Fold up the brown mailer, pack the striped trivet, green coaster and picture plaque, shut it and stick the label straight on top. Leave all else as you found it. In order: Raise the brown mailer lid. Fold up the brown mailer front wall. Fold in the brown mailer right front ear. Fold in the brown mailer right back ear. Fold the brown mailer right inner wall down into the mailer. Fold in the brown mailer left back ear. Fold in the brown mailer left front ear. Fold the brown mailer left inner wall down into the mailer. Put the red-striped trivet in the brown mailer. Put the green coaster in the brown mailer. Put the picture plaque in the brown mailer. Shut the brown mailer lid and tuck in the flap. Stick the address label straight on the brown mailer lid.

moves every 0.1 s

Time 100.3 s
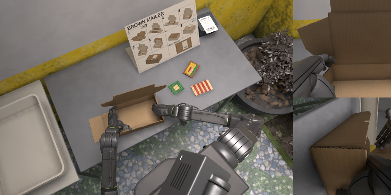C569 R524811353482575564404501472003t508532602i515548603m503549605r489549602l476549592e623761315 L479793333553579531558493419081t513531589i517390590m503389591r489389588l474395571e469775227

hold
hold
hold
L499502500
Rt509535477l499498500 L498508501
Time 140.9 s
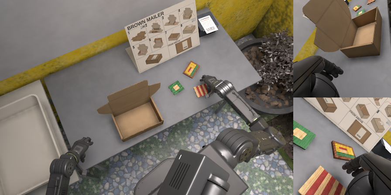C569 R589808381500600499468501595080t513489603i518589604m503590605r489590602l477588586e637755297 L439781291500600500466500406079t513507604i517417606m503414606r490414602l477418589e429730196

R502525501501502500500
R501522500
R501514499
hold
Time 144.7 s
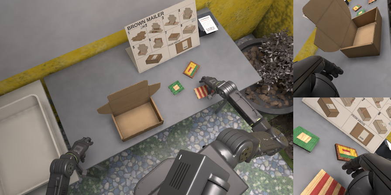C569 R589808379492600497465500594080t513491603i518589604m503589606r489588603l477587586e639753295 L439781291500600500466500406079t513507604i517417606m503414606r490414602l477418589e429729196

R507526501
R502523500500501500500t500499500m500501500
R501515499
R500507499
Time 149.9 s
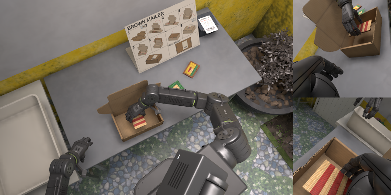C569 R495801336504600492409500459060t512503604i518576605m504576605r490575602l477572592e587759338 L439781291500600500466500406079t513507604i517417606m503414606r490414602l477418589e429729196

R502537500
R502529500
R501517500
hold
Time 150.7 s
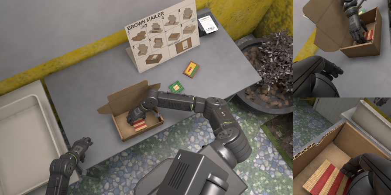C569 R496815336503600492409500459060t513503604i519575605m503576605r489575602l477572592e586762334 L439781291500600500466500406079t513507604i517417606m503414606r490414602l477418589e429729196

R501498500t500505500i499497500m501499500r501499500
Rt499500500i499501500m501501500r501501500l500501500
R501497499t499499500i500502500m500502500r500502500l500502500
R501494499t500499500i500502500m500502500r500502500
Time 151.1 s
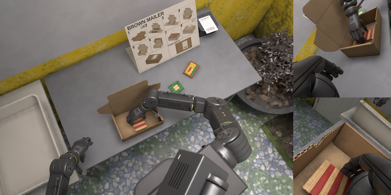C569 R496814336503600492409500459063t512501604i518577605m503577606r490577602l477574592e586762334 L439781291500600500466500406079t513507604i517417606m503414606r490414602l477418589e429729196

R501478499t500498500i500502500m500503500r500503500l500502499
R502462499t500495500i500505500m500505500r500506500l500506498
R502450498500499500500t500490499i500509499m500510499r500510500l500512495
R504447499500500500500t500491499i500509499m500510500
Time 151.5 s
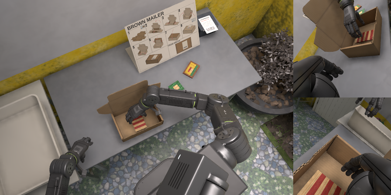C569 R496801336503600492409500459079t512493604i518585605m503585605r489586602l477582589e588759337 L439781291500600500466500406079t513507604i517417606m503414606r490414602l477418589e429729196

R512450502500503500500i500506499r500506500l499508496
R525458508499507499500r500503500e525479513
R541472515499511499500r500502500e543477509
R554486520499515500500e557475502
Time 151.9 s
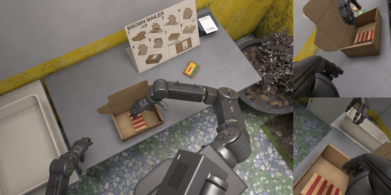C569 R505787339503600492405500468080t512489603i518589604m503590606r489590602l476588586e596752342 L439781291501600500466500406079t513507604i517417606m503414606r490414602l477418589e429729196

R561496524499517500500
R563499525499518500500
R563499526500519499500
R562499526500520499500
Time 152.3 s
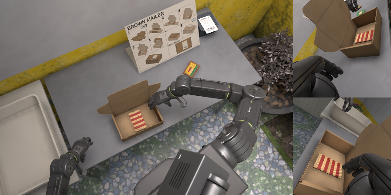C569 R528787348500600491400500490080t512489603i518589604m503590606r489590602l476588586e620741339 L439781291500600500466500406079t513507604i517417606m503414606r490414602l477418589e429729196

R559501527500520499500
R554502528500521500500
R546503528500522500500
R538505528500522499500
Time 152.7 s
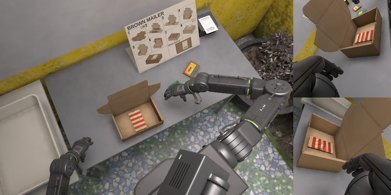C569 R545787357498600491401499514080t512489603i518589604m503590606r489590602l476588586e635720336 L439781291500600500466500406079t513507604i517417606m503414606r490414602l477418589e429729196

R529507527500523499500
R522508527500523499500
R514509526500523500500
R507511525500522500500
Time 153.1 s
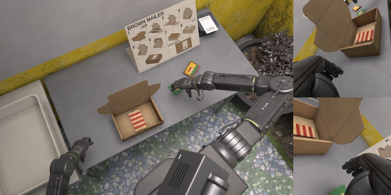C569 R554791368496600491410500544080t512489603i518589604m503590606r489590602l476588586e637712335 L439781291500600500466500406079t513507604i517417606m503414606r490414602l477418589e429729196

R500512525501522500500
R496512525501523500500
R493512524501523500500
R492513524501523500500
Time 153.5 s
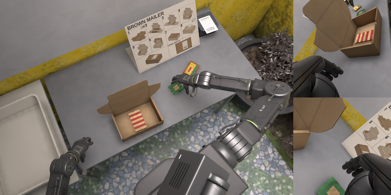C569 R552795377494600493426500567080t512489603i518589604m503590606r489590602l476588586e635722334 L439781291500600500466500406079t513507604i517417606m503414606r490414602l477418589e429729196

R491513524501523499500
R491512523501522499500
R494508516501515500500
R497504507
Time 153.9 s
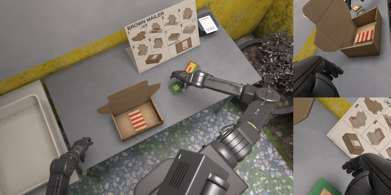C569 R550799384493600494444500583080t512489603i518589604m503590606r489590602l476588586e631735333 L439781291500600500466500406079t513507604i517417606m503414606r490414602l477418589e429729196

hold
hold
hold
R500513499
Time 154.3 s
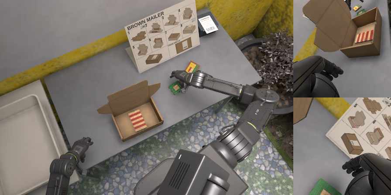C569 R550800385492600495444500583080t512489603i518589604m503590606r489590602l476588586e630736333 L439781291500600500466500406079t513507604i517417606m503414606r490414602l477418589e429729196

R500526498
R500532498
R500530498
R500526499
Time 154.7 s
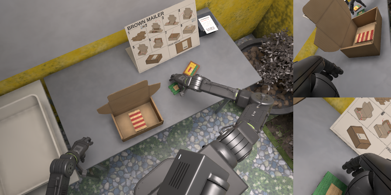C569 R549809384492600495444500583080t512489603i518589604m503590606r489590602l476588586e628742331 L439781291500600500466500406079t513507604i517417606m503414606r490414602l477418589e429729196

R500523499
R500515499
hold
R501501499
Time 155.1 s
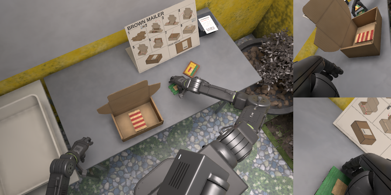C569 R549816384493600495444500583080t512489603i518589604m503590606r489590602l476588586e626746330 L439781291500600500466500406079t513507604i517417606m503414606r490414602l477418589e429729196

hold
hold
Rt500503501i500494501m500497500r500497500l500498501
Rt500508501i500488501m500491499r500491500l501494503
Rt500511501i500486501m500488500r500488500l501492504
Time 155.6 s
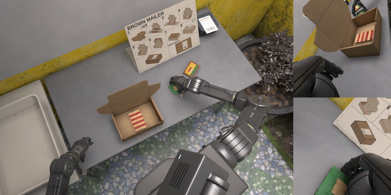C569 R549816384493600495444500583074t512495605i518579605m503584605r489584602l477584588e626746330 L439781291500600500466500406079t513507604i517417606m503414606r490414602l477418589e429729196

Rt500512500i500489500m500488500r500488500
Rt500510500i500495500m500490500r500495500l500493503
Rt500499500i500501500m500495500r500495500l500496501
Rt500505501i500498500m499500500r500494500l500495501
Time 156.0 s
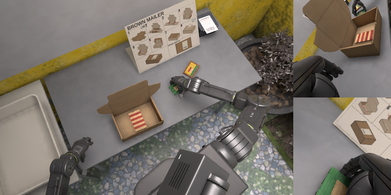C569 R549816384493600495444500583063t513499604i518575605m503575605r489575602l477575592e626746330 L439781291500600500466500406079t513507604i517417606m503414606r490414602l477418589e429729196

Rt500514501i500494500m500499500l500495500
Rt500523499i500490500m500497500r500499500l499497500
Rt500524499i500489500m501495500r500498500l499500499
Rl499502499
Rt500521499i499488500l499503498
Rl499503498
Rl499503498
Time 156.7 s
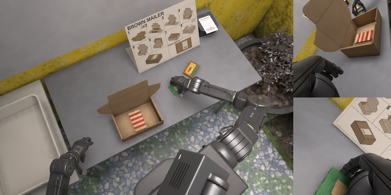C569 R549816384493600495444500583060t513502605i517575605m504575605r489575602l478568593e626746330 L439781291500600500466500406079t513507604i517417606m503414606r490414602l477418589e429729196

hold
hold
R499484498
R497467496500498500500
R492451491500494500500
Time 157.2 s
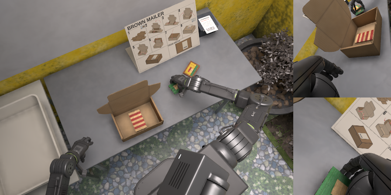C569 R549809384493600495443500582060t513502605i517575605m504575606r489575602l478569593e627743330 L439781291500600500466500406079t513507604i517417606m503414606r490414602l477418589e429729196

R488445485500489500500
R489450480500484500500
R494460477500480500500t499521498r501496500l499503498
R500473476499477500500
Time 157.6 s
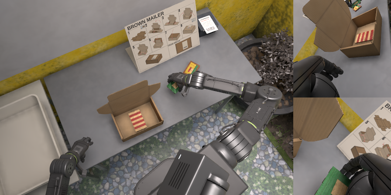C569 R545792377494600495428499569060t512502605i517575605m504575606r489575602l478569593e631732334 L439781291500600500466500406079t513507604i517417606m503414606r490414602l477418589e429729196

R504483477499476500500
R507491478499476500500
R507494478500476500500
R502497477500476500500
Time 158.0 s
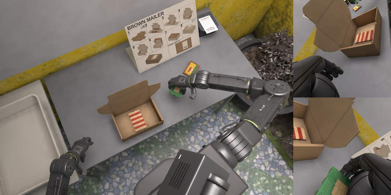C569 R547789369496600493411500545060t512502604i517575605m504575606r490575602l478569593e635721336 L439781291500600500466500406079t513507604i517417606m503414606r490414602l477418589e429729196

R495498476499477500500
R486499474499477500500
R478499473499476501500
R467499471500476501500
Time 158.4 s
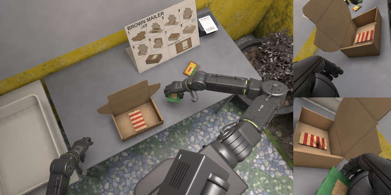C569 R543789361498600492402500521060t512502604i517575605m504575606r490575602l477569593e633724336 L439781291500600500466500406079t513507604i517417606m503414606r490414602l477418589e429729196

R459500470500476500500
R450500469500477500500
R444500468500478500500
R440500468500479501500
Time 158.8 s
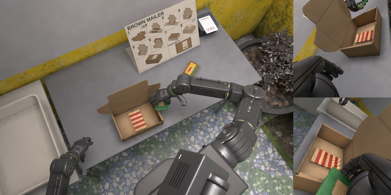C569 R523789349501600491401500489060t512502604i517575605m504575606r490575602l477570593e620740339 L439781291500600500466500406079t513507604i517417606m503414606r490414602l477418589e429729196

R439500468500479501500
R439500469500479500500
R442503470500480500500
R454518476500485500500
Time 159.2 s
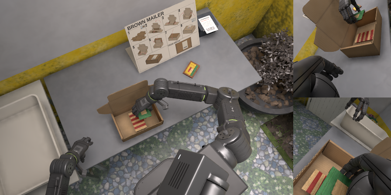C569 R501791339504600491407501464060t512502604i517575605m504575606r490575602l477570593e596752342 L439781291500600500466500406079t513507604i517417606m503414606r490414602l477418589e429729196

R470534484501490501500
R486545492
R496546496
R501540499
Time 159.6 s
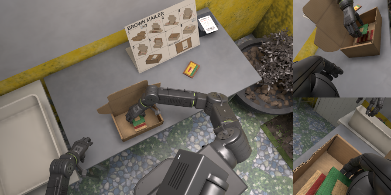C569 R495806336504600492409500458060t512502604i517575605m504575606r490575602l477571593e587758338 L439781291500600500466500406079t513507604i517417606m503414606r490414602l477418589e429729196

R502531500
R502518500
R502508500
hold
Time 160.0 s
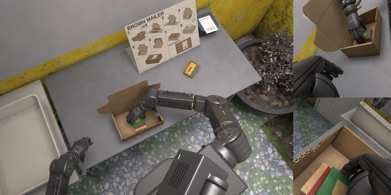C569 R495812336504600492409500458060t512502604i517575605m504575606r490575602l477571593e586760336 L439781291500600500466500406079t513507604i517417606m503414606r490414602l477418589e429729196

hold
hold
Rt500516500i500491500m500496499r500497500l500499500
R501498500t500505500i500497500m500499500r500499500l500501500
R501497500t500499500i500501500m500501500r500501500
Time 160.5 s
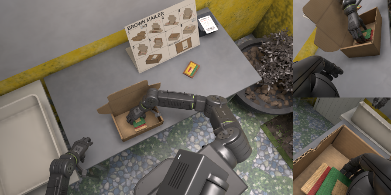C569 R496812336504600492409500458061t512502604i518575605m504575605r490575602l478569593e586760336 L439781291500600500466500406079t513507604i517417606m503414606r490414602l477418589e429729196

R501493500t500499500m500501500
R501478499t500499500i500502500m500502500r500502500l500503499
R502461498t500498500i500503500m500503500r500503500l500503499
R503449498t500495500i500506500m500506500r500506500l499507498
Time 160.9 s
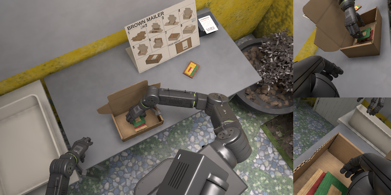C569 R496803336503600493409500458067t512499604i518578605m504579605r489579602l478572593e587758338 L439781291500600500466500406079t513507604i517417606m503414606r490414602l477418589e429729196

R506447499499501500500t500491499i500508500m500510500r500510500l499513495
R519456505499504500500t501492499i500507500m500510500e519481514
R535467512499507500500i500506499r500506500l500507496
R551480520500510500500r500504500l500505497
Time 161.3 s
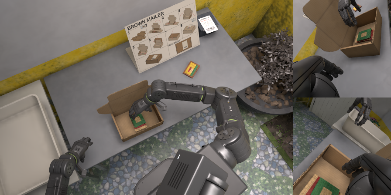C569 R503788338503600492407500464080t513490603i518588605m503589606r489589602l477584588e594752342 L439781291501600500466500406079t513507604i517417606m503414606r490414602l477418589e429729196

R560491523499512500500
R564497525499513499500
R564499526499513499500
R563499528500513499500
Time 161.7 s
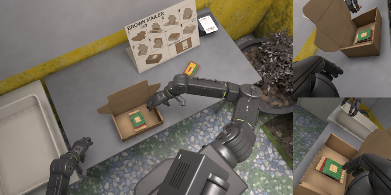C569 R526787347501600491402499479080t513489603i518589604m503590606r489591602l477585587e617741340 L439781291500600500466500406079t513507604i517417606m503414606r490414602l477418589e429729196

R562500530500514499500
R559501533500515500500
R557503537500516500500
R552505542500517499500
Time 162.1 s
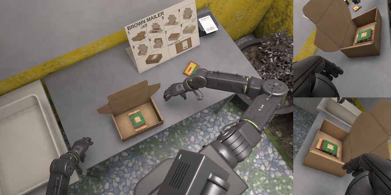C569 R547787359499600491400499498080t513489603i518589604m503590606r489590602l477586587e633723337 L439781291500600500466500406079t513507604i517417606m503414606r490414602l477418589e429729196

R548507547500517499500
R543509551500518499500
R537510555501518500500
R531512558501519500500
